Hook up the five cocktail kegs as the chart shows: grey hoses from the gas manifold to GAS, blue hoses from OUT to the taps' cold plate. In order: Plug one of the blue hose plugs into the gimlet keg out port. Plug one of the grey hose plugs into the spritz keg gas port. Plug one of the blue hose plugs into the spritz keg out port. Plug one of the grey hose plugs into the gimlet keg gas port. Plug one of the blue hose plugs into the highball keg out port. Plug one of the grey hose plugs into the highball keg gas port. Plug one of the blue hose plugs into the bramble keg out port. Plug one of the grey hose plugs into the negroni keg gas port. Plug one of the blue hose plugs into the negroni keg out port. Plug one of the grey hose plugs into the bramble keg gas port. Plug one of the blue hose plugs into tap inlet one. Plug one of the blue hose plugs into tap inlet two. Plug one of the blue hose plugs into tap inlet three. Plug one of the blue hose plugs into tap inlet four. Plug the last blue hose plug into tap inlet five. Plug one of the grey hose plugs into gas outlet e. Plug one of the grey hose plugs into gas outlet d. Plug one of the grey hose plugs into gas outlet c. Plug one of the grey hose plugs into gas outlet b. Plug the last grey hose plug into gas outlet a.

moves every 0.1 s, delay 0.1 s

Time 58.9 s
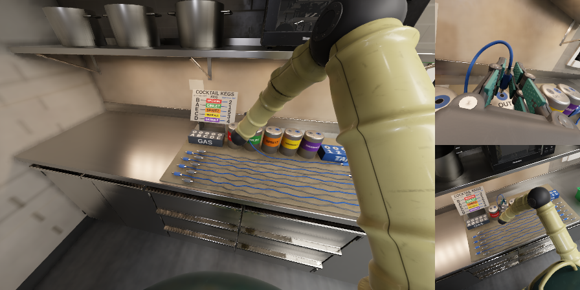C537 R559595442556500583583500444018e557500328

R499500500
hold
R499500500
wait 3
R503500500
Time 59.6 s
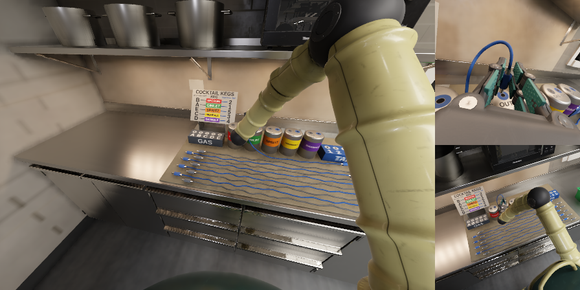C537 R559595442556500583583500444018e557500328

R506501501
R505503501
R502504500
R500504500
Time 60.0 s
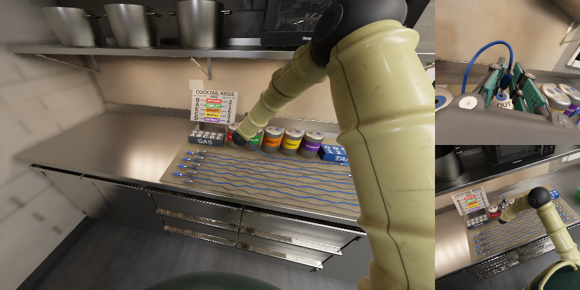C537 R561596442556500583583500444018e558500328

R499505500e495503502
R499506500
R499506499
R501506499
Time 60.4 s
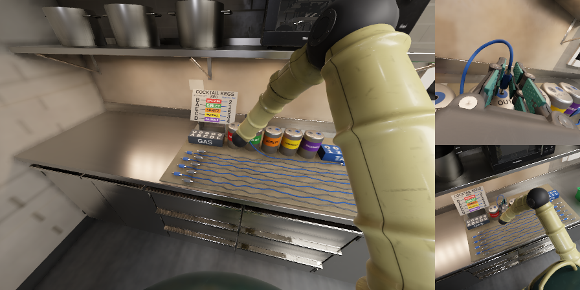C537 R561598442556499583583500444018e557502329

R500507500
R500508500
R501508500
hold
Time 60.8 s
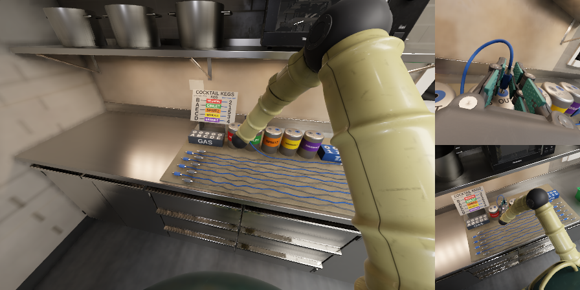C537 R561599442556498583583501444018e557503331

hold
R500509501
R501510500
R501511500
hold
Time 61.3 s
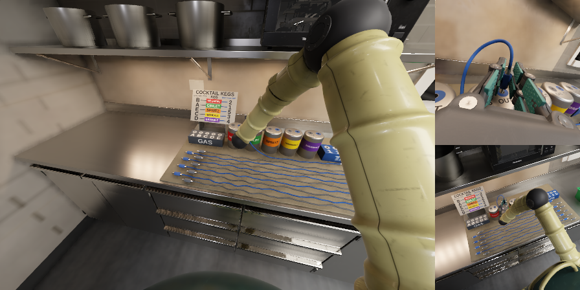C537 R561599442556497583583501444018e557503331

R501511501
hold
R501510501
R501504501
R501498501
R501493500
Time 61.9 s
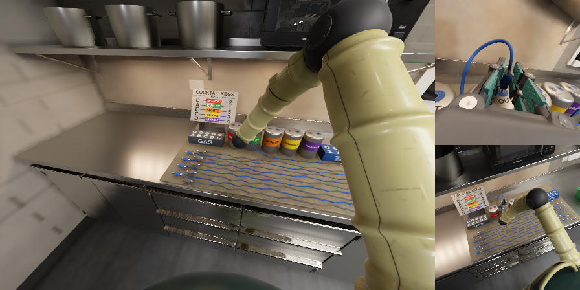C537 R561598442556499583583500444018e558502330

R502490499
R501493499
hold
hold
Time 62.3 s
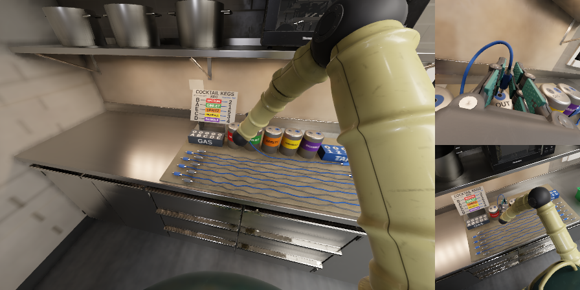C537 R561596442556500583583500444018e558500328

hold
hold
hold
hold
